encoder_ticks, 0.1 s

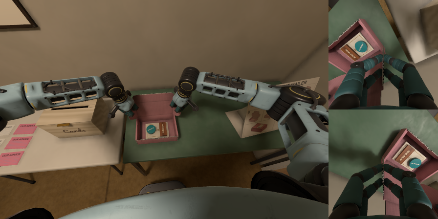R joints 69 42 -82 104 66 -80 -60, 487 -136 185, 16 5 -99, -52 85 -4, 0, tips 19 -6 130, 19 6 130, -19 6 130, -19 -6 131. L joints 90 36 -107 100 79 -66 -59, 497 114 185, 16 -6 -99, 59 81 4, 0, tips 19 6 130, 19 -6 130, -19 -7 131, -19 6 130. Torso joints 796. Base. Head -8 55. Camera 126 -10 705, 57 -8 -82, -14 -99 0
2830,2526,1111,3228,2803,1135,1368,0,19,-6,130,19,6,130,-19,6,130,-19,-6,131,3069,2461,828,3185,2949,1300,1374,0,19,6,130,19,-6,130,-19,-7,131,-19,6,130,796,0,0,2048,1959,2674

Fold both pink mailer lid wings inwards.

2831,2517,1105,3252,2774,1122,1540,0,19,17,115,19,-29,103,-19,-29,103,-19,29,103,3066,2455,832,3211,2916,1285,1553,0,19,-17,115,19,28,104,-19,29,103,-19,-28,103,794,0,0,2048,1959,2674
